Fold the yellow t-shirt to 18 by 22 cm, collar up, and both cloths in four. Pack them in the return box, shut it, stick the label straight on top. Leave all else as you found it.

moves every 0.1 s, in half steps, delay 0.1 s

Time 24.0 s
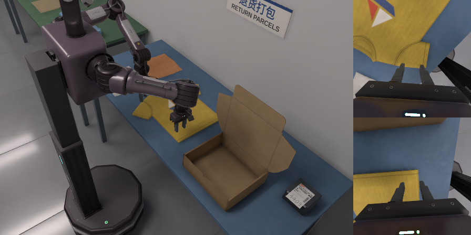C545 R513792524500600500421500438040e513680463 L458789579500600500461500408040e420673623

R498512499 L475520483500530500500e499522502
R499510502 L476520482498530499500e497526501
R497512498 L477522484500530500500e500522500
R498510499 L478520485501530498500
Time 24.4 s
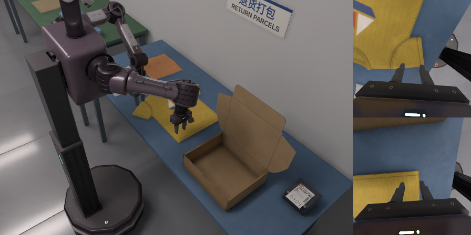C545 R514796524500600500421500438040e513681465 L453793575500600500441500419040e420678623

R498510499 L480518484500528500500
R497508501 L483514486500524500500
R497506501 L485512490500518500500
R497504501 L487508494500512500500e496512502
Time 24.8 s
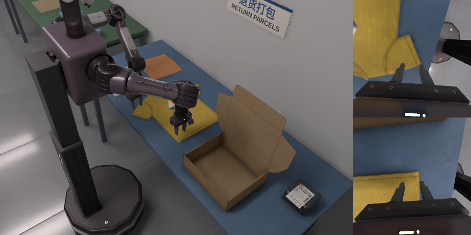C545 R514798524500600500421500438040e513682465 L449798571500600500425500434040e421681622

Le492514504
hold
hold
hold
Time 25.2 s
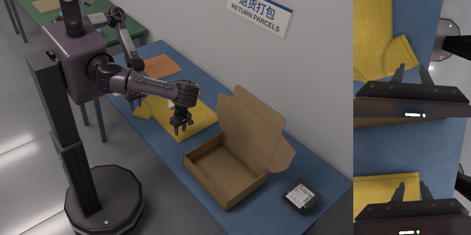C545 R514799524500600500421500438040e513682466 L448799571500600500421500438040e421683622

hold
hold
L496498499
hold
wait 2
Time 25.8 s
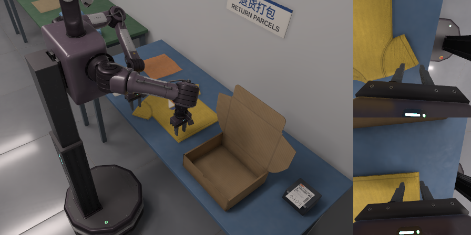C545 R514799524500600500421500438040e513682466 L448799571500600500421500438040e421683622

R500504500 L497504501
R500508500 L499510502
R499514502 L499514504
R501518503 L500520507e492520504
R501524503 L502524508e486532507
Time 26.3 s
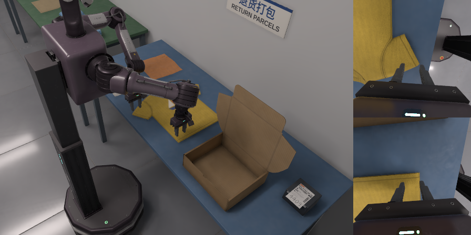C545 R514801524500600500421500438040e513683467 L448801571500600500421500438040e421684622

R501526503 L503526509499500497500
R501524503 L502526508
R501520503 L500522507
R501514503 L501516506
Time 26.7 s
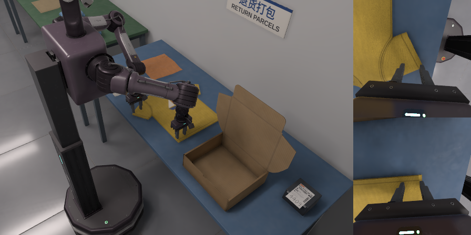C545 R515807524500600500421500438040e513686470 L449807573501600500422500438040e419690622

R500510500 L499510504
L497504501
hold
hold
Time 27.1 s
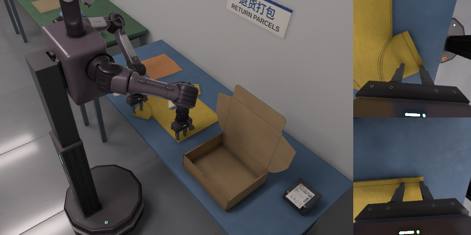C545 R515810525500600500421500438040e513688471 L449809574501600500421500438040e418691622

hold
L499500502
R497500501 L499502502
R497502501 L497504501
L497506501
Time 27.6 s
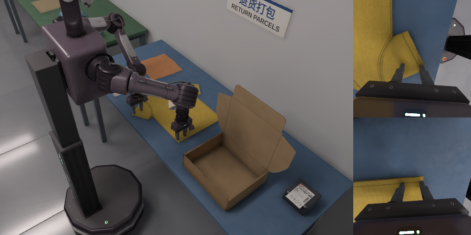C545 R515810525500600500421500438040e513688471 L450810574501600500421501438040e418692622

R497500501 L497504501
L498504499
R498500499 L498504499
L497506501
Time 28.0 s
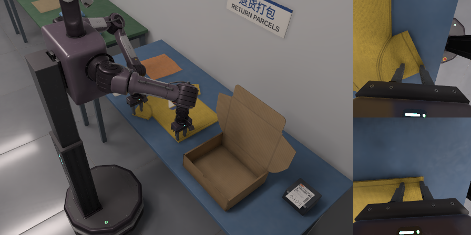C545 R515810525500600500421500438040e513688471 L450811574501600500421501438040e419692622

R497502501
hold
hold
R498500499
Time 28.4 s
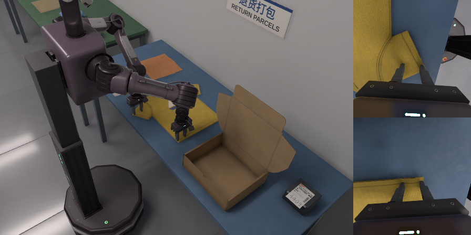C545 R515811525500600500421500438040e513689471 L450811574501600500421500438040e419693622

L497504501500500500500
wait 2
R497500501500500500490 L497506501500500500490
R497502501500500500490 L497506501500500500490
R499502502500500500490 L497504501500500500490
L496504499500500500490
L496506499500500500490
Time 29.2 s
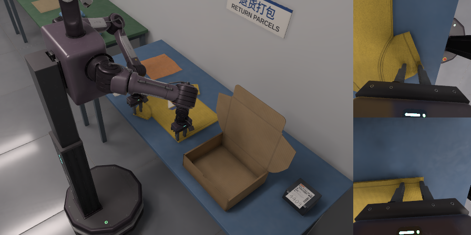C545 R515811525500600500421500438040e513689471 L450811574501600500421500438030e419693622

R497502498500500500490 L496506499500500500490
R497502498500500500490 L494506501500500500490
R497502498500500500490 L494504501500500500493
L494506501500500500494
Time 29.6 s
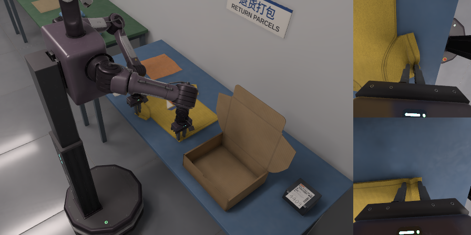C545 R515811525500600501421501438030e513689471 L450811574501600500421500438011e419693622

hold
R498504499500500500490
R497504501500500500490
R498502499500500500490
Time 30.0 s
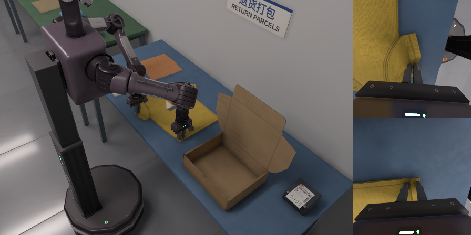C545 R515811525500600501421501438020e513689471 L450811574501600499421501438004e418693622

R498504499500500500492 L497504501502500501490
R498504499498500499495
R498502499498500499495 L496506499
R498502499499500502495
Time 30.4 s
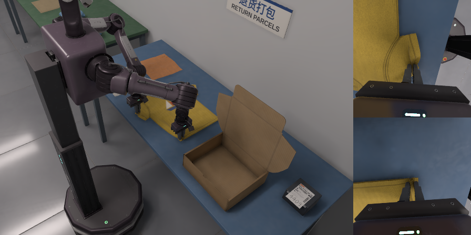C545 R515811525501600501421501438011e513689471 L450811574501600500421501438004e419693621

hold
R498504499
hold
hold
hold
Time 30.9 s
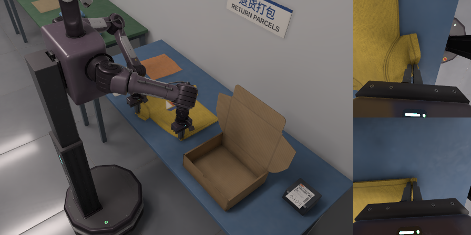C545 R515811525500600500421500438004e513689471 L450811574501600500421501438004e419693621

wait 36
R497506498
hold
R498504499
hold
hold
R497502498 L496498502
R495500497 L496488502
R493494496 L497474501
R492488494 L497462501
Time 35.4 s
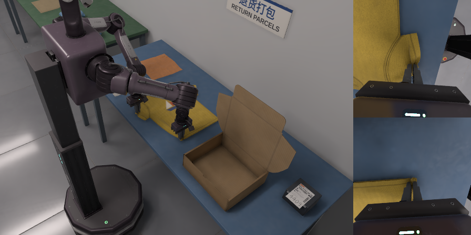C545 R515811525500600500421500438004e513689471 L450810574501600500421501438004e418692622

R492480494 L497452501499500502500
R491476496 L499446502
R492474497 L498446503e495464511
R491474496 L498446503e497462508
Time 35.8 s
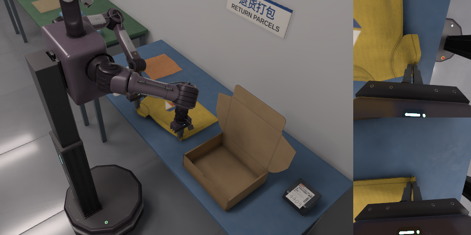C545 R514807524500600500421500438004e513687469 L450800574500600500421500438004e417686625

R491472496 L498446503e494466508
R489470495 L498446503e493468507
R489468495 L498446503e494466506
R489466495 L498446503
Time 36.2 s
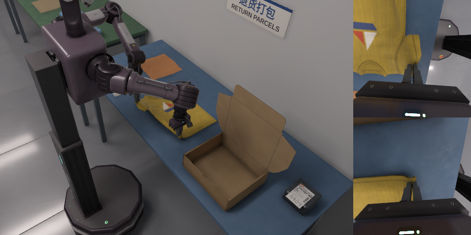C545 R512801523500600500421500438004e513683466 L450788575500600500421500438004e415678627

R487466494 L498446503
R487462494 L499444504
R487460494 L499446504
R487458494 L498446503
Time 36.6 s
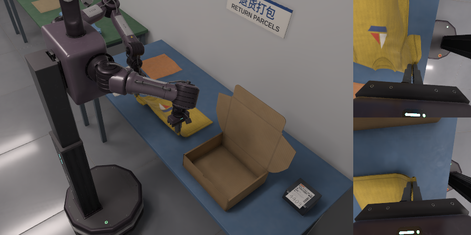C545 R510793521500600500421500438004e513680461 L450776576500600500422500438004e413671629

R485456494 L498446503
R485452494 L498446503
R485450494 L497446505e487464501
R485450494 L497446505e489464498
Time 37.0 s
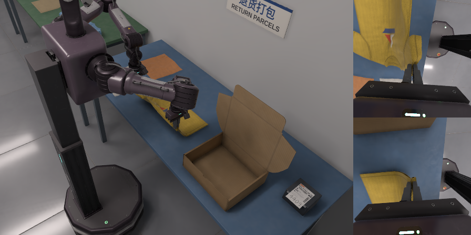C545 R508784520500600500422500438004e512676457 L450764576500600500421500438004e410664630

R486452495 L498450503e488458497
R486458495 L498458503e490454493
R489468495 L496468502e492468494
R492478497 L496478502e494484498
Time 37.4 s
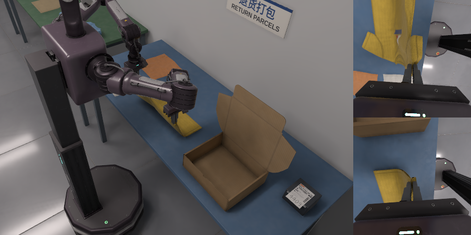C545 R505773519500600500421500438004e510672452 L450753577500600500421500438004e407654629

R496488499
L499496502
hold
hold
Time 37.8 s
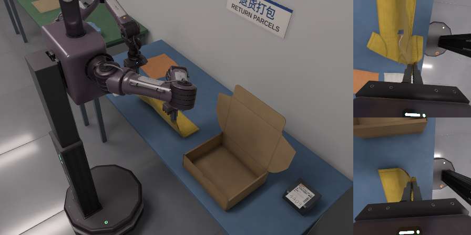C545 R504770519500600500421500438004e510671451 L450750578500600499422499438004e406652629

hold
L496500499
hold
hold
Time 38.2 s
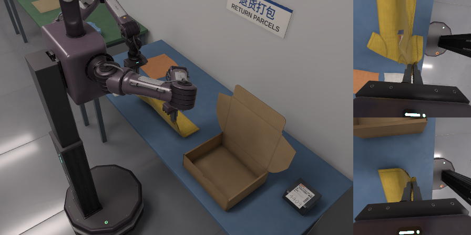C545 R504770518500600500421500438004e510671451 L450750577500600500421500438004e406652629

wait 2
R497498501 L497498501
R496490499 L497490501
R494480501 L496480502
R493470500 L494470501
R493462500 L493462500
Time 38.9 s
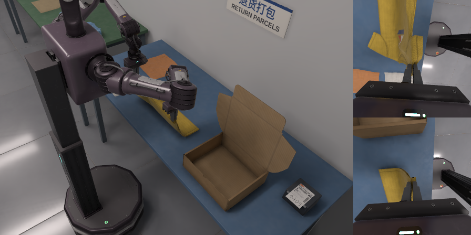C545 R504769519500600500422500438004e510671451 L451748578500600500422500438004e405651629

R493452500 L494452501e484462492
R491446499 L494446501e480448487
R491446499e496470499 L493446500e479454488
R491446499e496462502 L493446500e477458487
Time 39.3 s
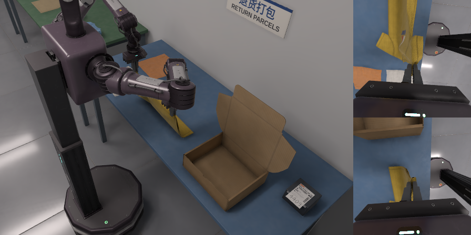C545 R503759519500600500422500438004e509668449 L450738578500600500422500438004e401643628

R490444500e494462501 L493444503e474456485
R490444500e493462500 L495444504e473462487
R491446499498502499500e492462502 L493446503e476472489
R491446499e490462500 L493446503e476468486
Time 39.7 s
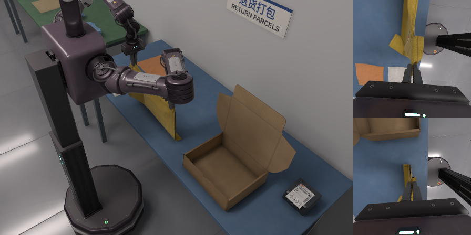C545 R501747518500600500421500438004e507659448 L449726578500600500421500438004e395634625

R490446500e488462499 L494444501e473460479
R491446499e487462498 L494444501e475466480
R491446499e485462497 L494446501e478476485
R490444500e484460499 L494446501e476472482
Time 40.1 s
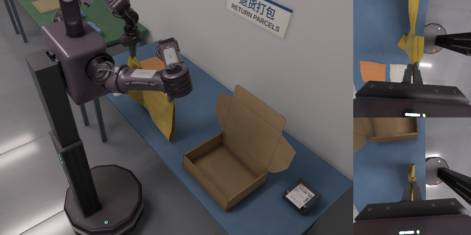C545 R500735518501600500421500439004e504651447 L448714579500600500422500438004e388626622

R490444500e482460498 L493446503e474466475
R490446500e479460498 L493444503e475470476
R491446499e479462498 L493444500
R491446499e477462499 L493446500
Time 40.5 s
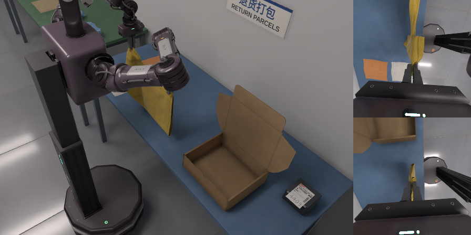C545 R498723518500600500421500439004e500643445 L448701579500600499422500438004e382620617

R491452499e481470499 L494452501e482476476
R493458500 L496458502e481472470
R493468500 L496468502e487480477
R496478499 L496480499
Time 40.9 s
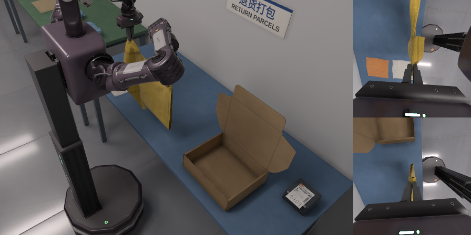C545 R497712518501600500421500439004e495636444 L447691579500600499422500438004e377615612

R497488501 L497490501
L497496501
hold
hold
